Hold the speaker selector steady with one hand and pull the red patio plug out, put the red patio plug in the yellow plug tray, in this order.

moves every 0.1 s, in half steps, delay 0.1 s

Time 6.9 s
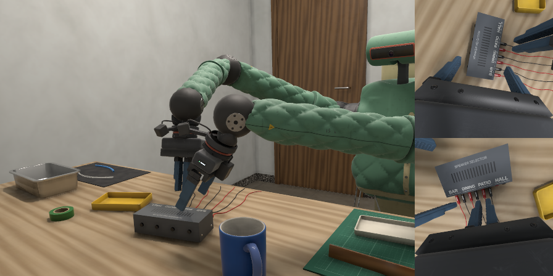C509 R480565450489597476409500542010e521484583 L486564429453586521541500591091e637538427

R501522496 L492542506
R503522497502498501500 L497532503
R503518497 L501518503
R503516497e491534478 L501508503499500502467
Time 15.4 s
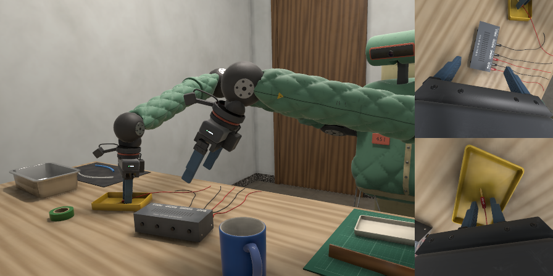C509 R436580484489599496463500593028e515496588 L491547427453586521540499592097e641529425

R504440501
R502420501
R503412499
R504416499
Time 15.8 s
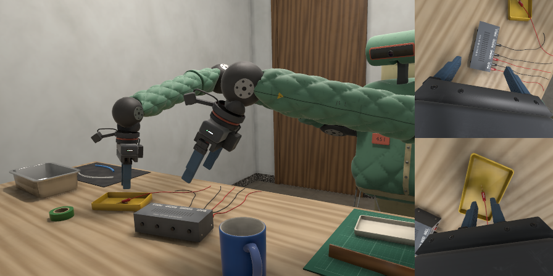C509 R436565484489599496463500593028e517490589 L491547427453586521540500592097e641529425

R504434501
R502456501
R502480501
hold
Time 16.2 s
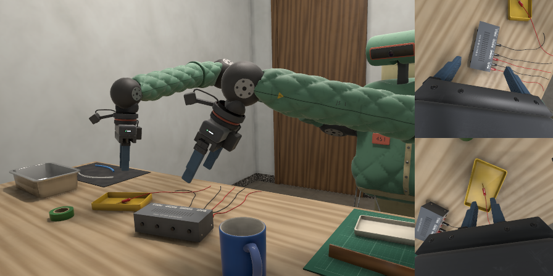C509 R436556484489599496463500593028e518487589 L491547427453586521540499592097e641529425

hold
hold
hold
hold
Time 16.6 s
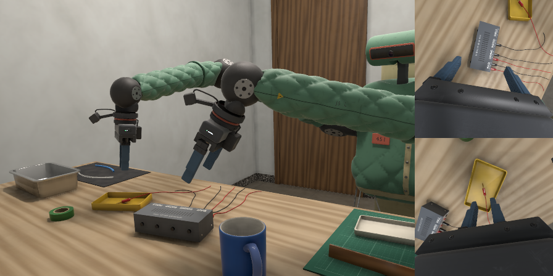C509 R436556484489599496463500593028e519487589 L491547427453586521540499592097e641529425

hold
hold
hold
hold
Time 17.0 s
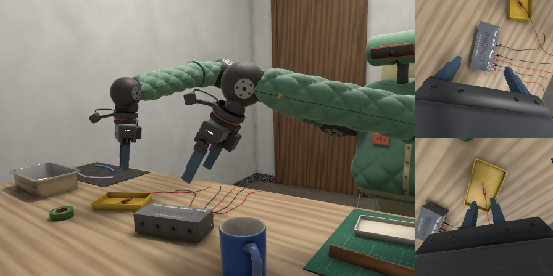C509 R436556484489599496463500593028e519487589 L491547427453586521540499592097e641529425

hold
hold
hold
hold
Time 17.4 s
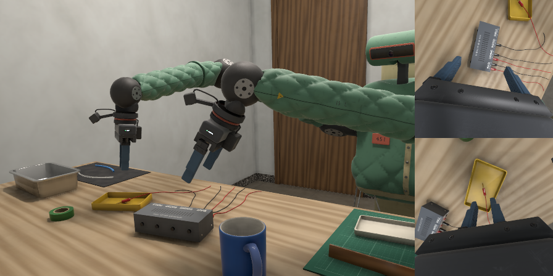C509 R436556484489599496463500593028e519487589 L491547427453586521540499592097e641529425

hold
hold
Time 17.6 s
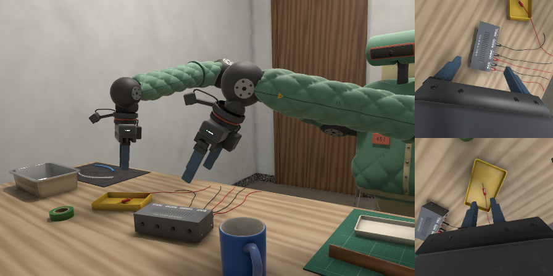C509 R436556484489599496463500593028e519487589 L491547427453586521540499592097e641529425

hold
hold
hold
hold
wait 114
done
